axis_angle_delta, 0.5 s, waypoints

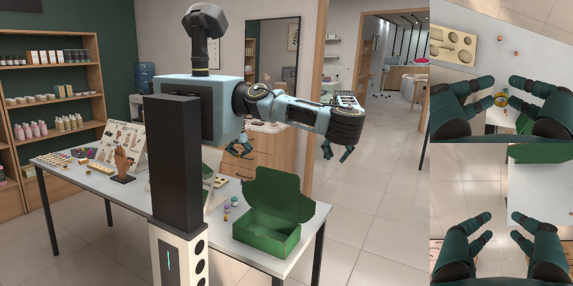R 340 -431 1115, 0 0 -100, 0 100 0, 31, tips 19 -24 131, 19 24 131, -19 24 131, -19 -24 131. L 415 54 988, 2 -1 -100, 27 -96 2, 18, tips 19 17 108, 19 -17 107, -19 -18 108, -19 18 108. Base. Camera -795 -691 1515, 77 57 -30, 59 -81 -1

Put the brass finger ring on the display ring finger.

right position: 0.0 0.0 0.0; rotation: -0.85 -0.52 0.04 0.1; gripper: 3.2; thumb: 0.0 0.0 0.0; index: 0.0 0.0 -0.1; middle: 0.0 0.0 -0.1; ring: 0.0 0.0 -0.1
left position: -4.9 12.5 13.3; rotation: 0.01 0.07 1.00 19.3; gripper: 1.8; thumb: 0.0 0.1 0.0; index: 0.0 0.0 0.0; middle: 0.0 0.3 -0.1; ring: 0.0 -0.3 -0.1
base: 0.0 0.0 0.0
